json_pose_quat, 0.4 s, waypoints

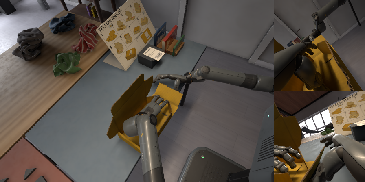R 529 -157 38, 26 88 -39, 94 -14 30, 96, tips 17 -24 117, 30 117 117, 6 118 118, -19 118 115. L 491 -14 26, 0 -29 -96, 4 96 -29, 96, tips 17 36 107, 32 -128 109, 6 -120 116, -20 -130 107. Base. Camera 328 303 794, 36 -42 -83, -84 -53 -10
{"right": {"position": [0.529, -0.157, 0.038], "rotation": [0.253, -0.574, -0.606, -0.490], "gripper": 0.096, "thumb": [0.017, -0.024, 0.117], "index": [0.030, 0.117, 0.117], "middle": [0.006, 0.118, 0.118], "ring": [-0.019, 0.118, 0.115]}, "left": {"position": [0.491, -0.014, 0.026], "rotation": [0.003, 0.019, 0.989, -0.145], "gripper": 0.096, "thumb": [0.017, 0.036, 0.107], "index": [0.032, -0.128, 0.109], "middle": [0.006, -0.120, 0.116], "ring": [-0.020, -0.130, 0.107]}, "base": [0.000, 0.000, 0.000]}

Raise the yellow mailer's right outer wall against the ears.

{"right": {"position": [0.531, -0.157, 0.037], "rotation": [0.254, -0.574, -0.605, -0.489], "thumb": [0.017, -0.023, 0.117], "ring": [-0.019, 0.117, 0.115]}, "left": {"position": [0.491, -0.010, 0.012], "rotation": [-0.004, 0.018, 0.992, -0.126], "thumb": [0.015, 0.040, 0.106], "index": [0.028, -0.103, 0.122], "middle": [0.006, -0.120, 0.117], "ring": [-0.018, -0.106, 0.118]}}
